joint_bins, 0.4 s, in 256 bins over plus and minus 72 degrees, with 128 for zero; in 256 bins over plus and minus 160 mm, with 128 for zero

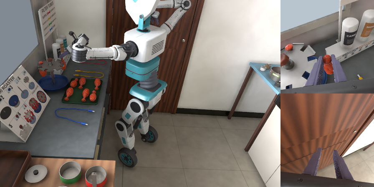R joints 25 138 14 139 -67 108 -58, 219 -446 1199, 5 -71 -71, -100 -6 -1, 36. L joints 114 69 -115 124 -132 69 79, 552 354 1024, 71 20 -67, 27 -96 0, 24. Torso joints 362. Base. Camera -715 1309 1793, 41 -71 -58, -83 -55 10

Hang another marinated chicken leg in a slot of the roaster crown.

128 128 128 128 128 128 128 71 121 105 131 101 131 142 149 44 128 128 128 128
